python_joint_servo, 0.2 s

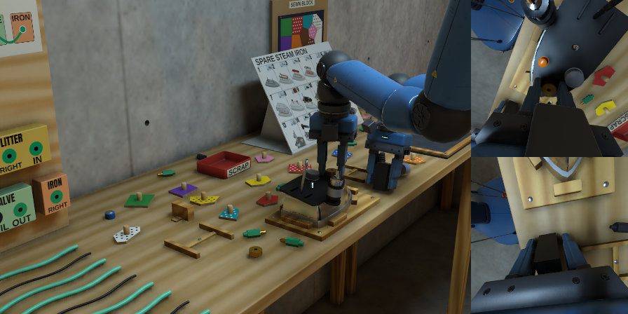R joints -13 9 78 14 -86 91, 469 -72 24, -4 23 -97, 98 18 1, 46. L joints -16 10 91 0 -100 136, 479 99 94, 0 0 -100, 87 49 0, 31. Torso joints 845. Base. Camera -305 1007 536, 73 -60 -33, -64 -77 -2
right.servo_j([-0.226, 0.156, 1.355, 0.238, -1.498, 1.595])
right.gripper.move(0.046)
left.servo_j([-0.287, 0.168, 1.581, -0.004, -1.751, 2.374])
left.gripper.move(0.031)
torso.move(0.845)
base.move(0.000, 0.000, 0.000)

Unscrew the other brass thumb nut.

right.servo_j([-0.225, 0.157, 1.353, 0.238, -1.498, 1.594])
left.servo_j([-0.289, 0.176, 1.567, -0.005, -1.751, 1.897])
base.move(0.000, 0.000, -0.001)
